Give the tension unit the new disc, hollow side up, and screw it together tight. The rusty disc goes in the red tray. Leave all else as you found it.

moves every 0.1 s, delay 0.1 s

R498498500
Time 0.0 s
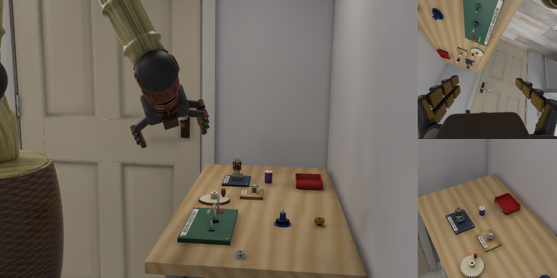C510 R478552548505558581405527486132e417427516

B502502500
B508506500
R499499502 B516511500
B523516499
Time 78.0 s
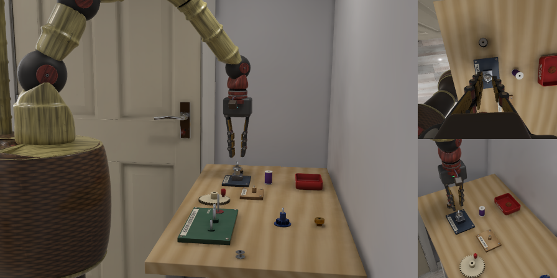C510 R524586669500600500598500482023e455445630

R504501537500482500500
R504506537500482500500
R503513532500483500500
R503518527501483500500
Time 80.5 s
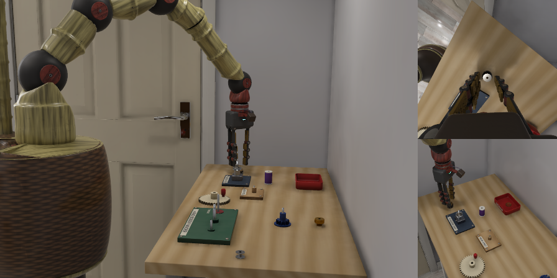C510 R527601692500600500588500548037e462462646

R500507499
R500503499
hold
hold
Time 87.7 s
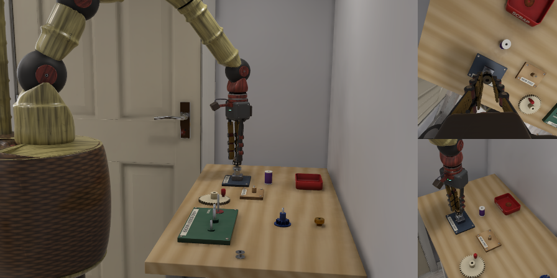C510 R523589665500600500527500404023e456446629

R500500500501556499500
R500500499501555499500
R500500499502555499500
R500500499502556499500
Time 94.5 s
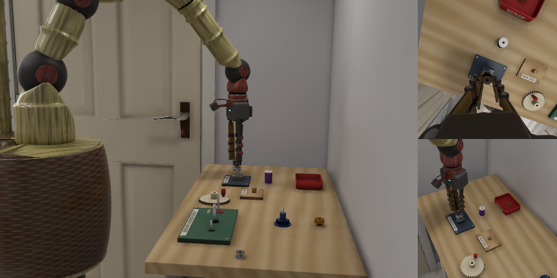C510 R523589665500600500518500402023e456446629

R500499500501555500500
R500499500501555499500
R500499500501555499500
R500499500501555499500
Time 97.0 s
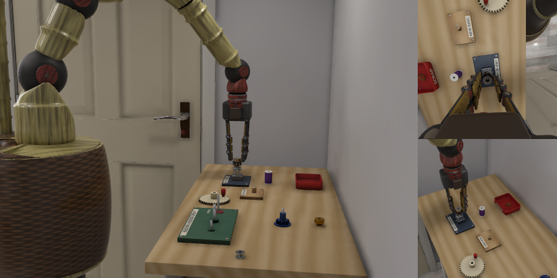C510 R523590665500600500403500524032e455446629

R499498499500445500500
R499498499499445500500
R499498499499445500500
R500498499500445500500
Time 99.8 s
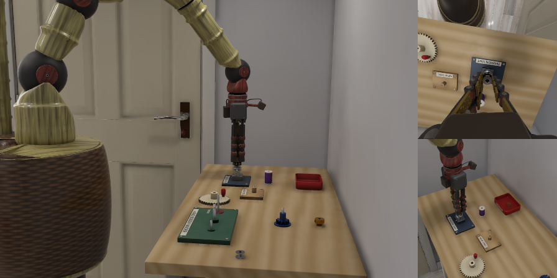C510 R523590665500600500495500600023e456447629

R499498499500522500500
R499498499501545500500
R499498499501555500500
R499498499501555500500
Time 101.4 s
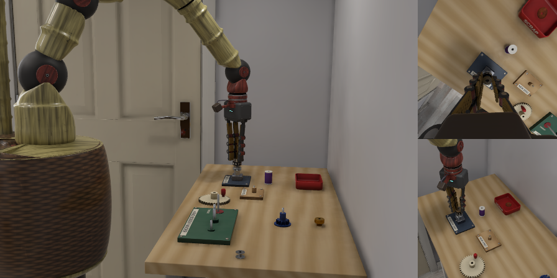C510 R523590665500600500555500416023e456447629

R499498500501556500500
R499498500501556500500
R499498500501555500500
R499498500501555499500
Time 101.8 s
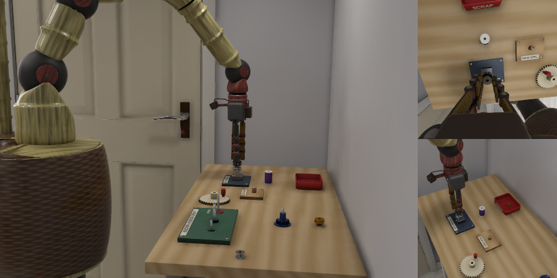C510 R523590665500600499468499405023e456447629

R499498500502555499500
R499498500502555499500
R499498500501555499500
R499498500501556500500
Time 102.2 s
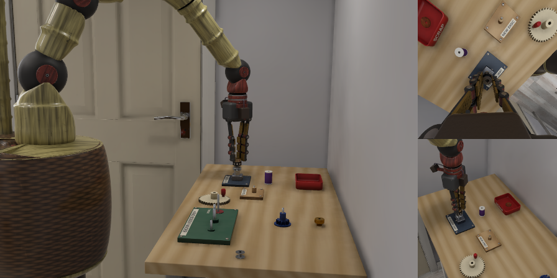C510 R523590665500600500410500456023e456447629

R499498500501556500500
R499498500501555499510
R499498500501555499509
R499498499501552500500
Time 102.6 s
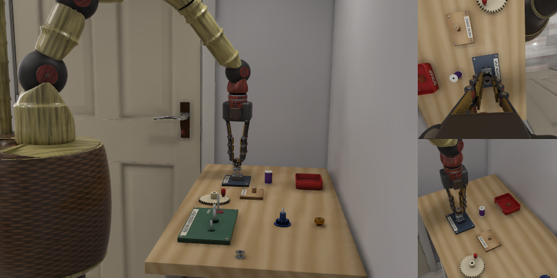C510 R523590665500600500403500525023e456447629

R499498499500533500500
R499498499500513500500
hold
hold
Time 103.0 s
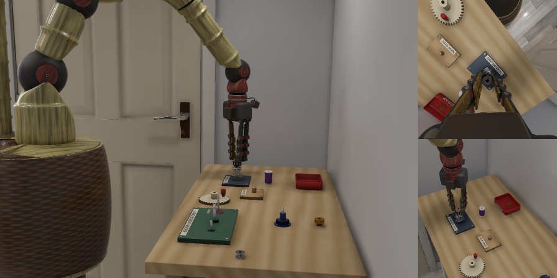C510 R523590665500600499434500575032e455447629

hold
hold
R500499500500477500500
R500499500500455500500
R499498499500445500500
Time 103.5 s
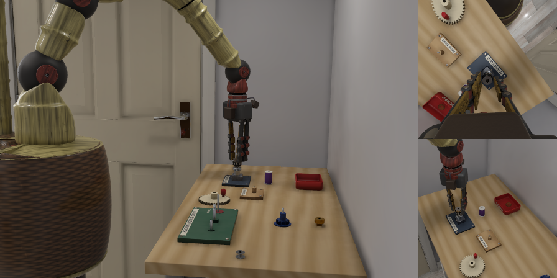C510 R523590665500600500426500567032e456447629

R499498499500445500500
R499498499499445500500
R499498499499445499500
R499498499500445500500
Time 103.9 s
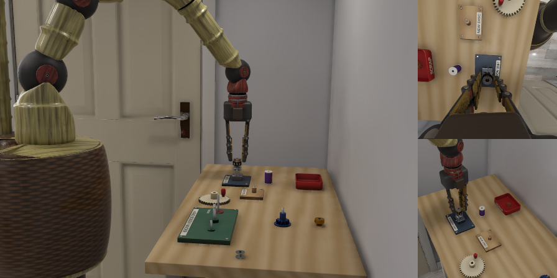C510 R523590665500600500400500494032e456447629

R499498499500445500500
R500499499500445500500
R499499499500445500500
R499499499499445500500
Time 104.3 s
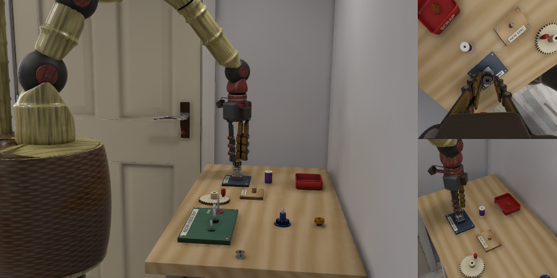C510 R523590665500600500435500424032e455447629

R499498499499444500500
R499498500500444500500
R500498499500445500500
R500498499500445499500
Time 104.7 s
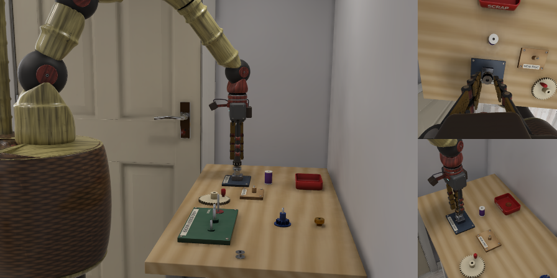C510 R523590665500600500509500400032e456447629

R499498499500445499500
R499499499499445500500
R499499499499445500500
R499499500499445500500
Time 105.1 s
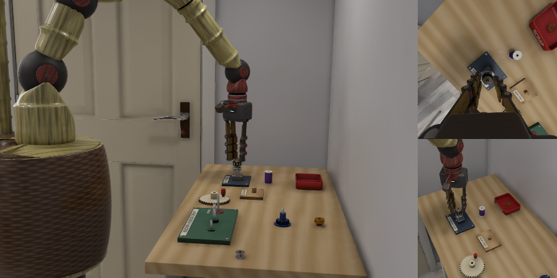C510 R523590665500600501571500430032e456447628

R499498500500445500500
R499498499500445500500
R500498499500445499500
R499498499500445499500
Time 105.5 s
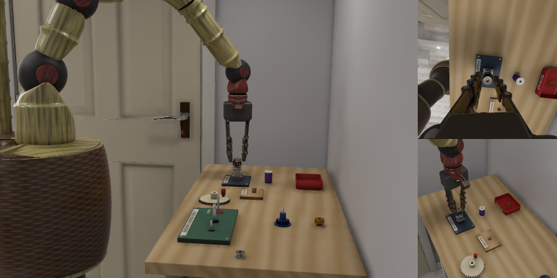C510 R523590665499600500599501512032e456447629

R499498499499444500500
R499499499499444500500
R500499500500445500481
R500498500500445500500
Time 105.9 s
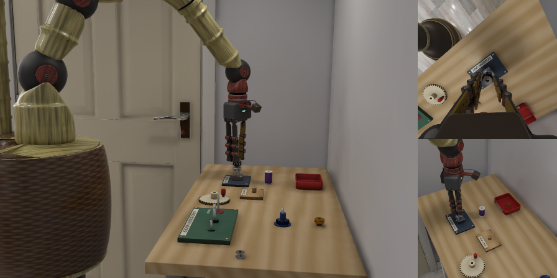C510 R523590665500600500560500580032e456447629

R499498499500449500500
R499498499500467500500
hold
R499498499500498499500
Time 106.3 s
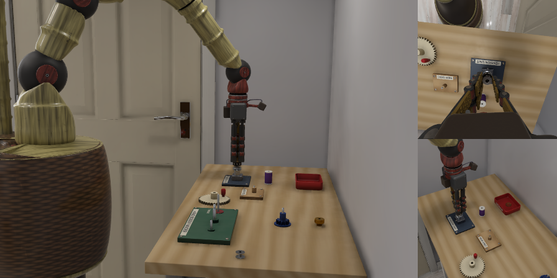C510 R523590665499600500497500600024e456447629

Re507500504
hold
hold
hold
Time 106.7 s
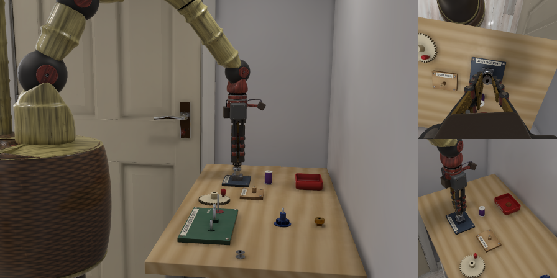C510 R523590665500600500495500600023e456446629

R499498499500522500500
R499498499500545500500
R499498499501555500500
R499498499501555500500
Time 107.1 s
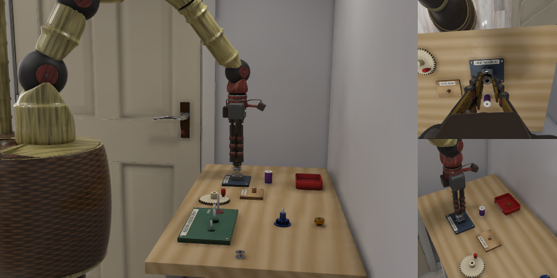C510 R523590665500600500526500597023e456446629

R499498499501555500500
R499498499501555500500
R499498499501555500500
R499498499501555500500
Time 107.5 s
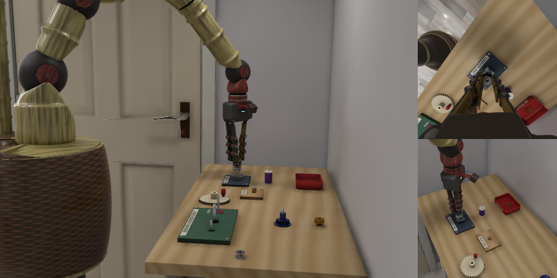C510 R523590665500600499582500557023e456446629

R499498499501555500500
R499498499501556500500
R499498500501556500500
R499498500501555500500
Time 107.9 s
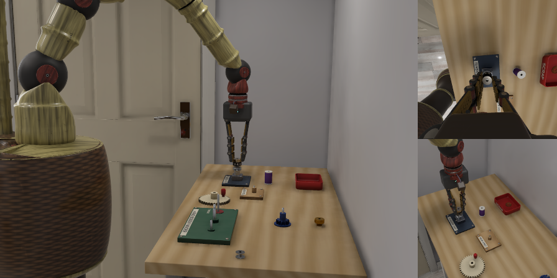C510 R523590665500600500596500471023e456446629

R499498500501555500500
R499498500501555500500
R499498500501555500500
R499498500501555500500
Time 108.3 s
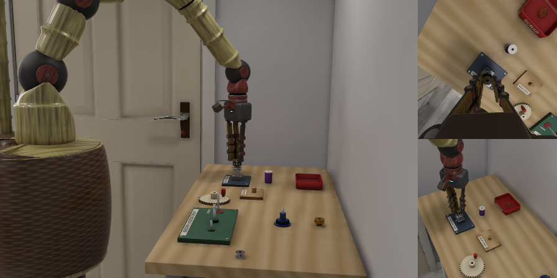C510 R523590665500600500546500411023e456447629

R499498500501556500500
R499498500501556499500
R499498500501555499500
R499498500501555499500
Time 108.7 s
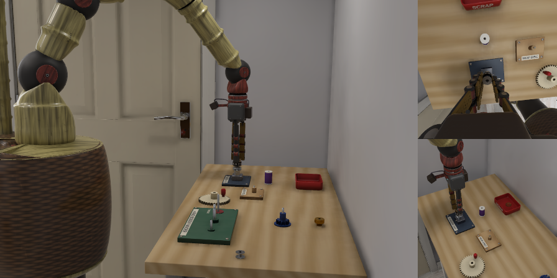C510 R523590665500600499468499405023e456447629

R499498500502555500500
R500498500502555500500
R500498500501555499500
R500498500501556499500
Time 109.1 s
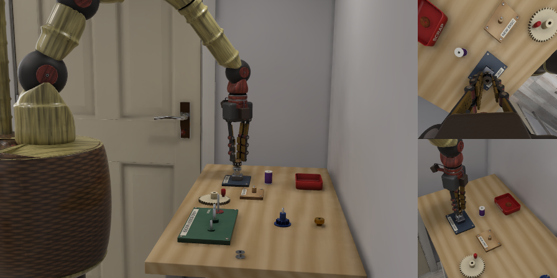C510 R523590665499600500410499456023e456447629

R500498500501556499500
R500498500501555499510
R500498500500555499509
R500498500501552499500
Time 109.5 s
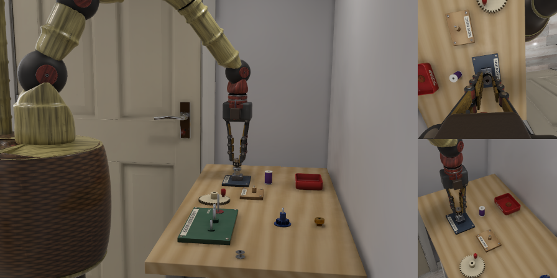C510 R523590665500600500406500535023e456447629

R500498499501533499500
R499498499500513500500
hold
hold
